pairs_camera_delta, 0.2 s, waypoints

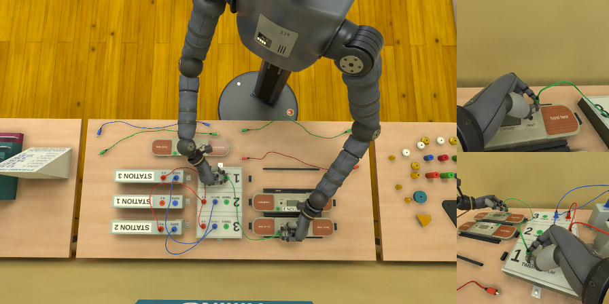R -16 107 1184, 70 14 70, -1 98 -19, 0, tips 16 36 124, 17 57 126, 7 45 63, -10 43 56, -22 42 51. L 223 343 1162, -69 33 65, -16 -94 30, 0, tips 17 -37 124, 16 -58 126, 7 -45 63, -10 -43 55, -22 -41 51. Base. Camera 1261, 0 -15 -99

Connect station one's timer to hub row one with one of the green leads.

R: position x=+0 y=+2 z=+4 grip=+1 thumb thumb_x=+2 thumb_y=+14 thumb_z=-5 index index_x=+1 index_y=-14 index_z=-5 middle middle_x=+0 middle_y=+0 middle_z=+0 ring ring_x=-1 ring_y=+0 ring_z=+0 little little_x=+1 little_y=-1 little_z=+0 | L: position x=-1 y=+1 z=+5 rotation rx=+0.1 ry=-0.1 rz=+0.0 thumb thumb_x=+0 thumb_y=-13 thumb_z=-4 index index_x=+2 index_y=+14 index_z=-5 middle middle_x=+0 middle_y=+0 middle_z=+0 ring ring_x=+0 ring_y=+0 ring_z=+0 little little_x=+1 little_y=+1 little_z=+0 | base forward=+0 left=+0 turn_left=+0.0
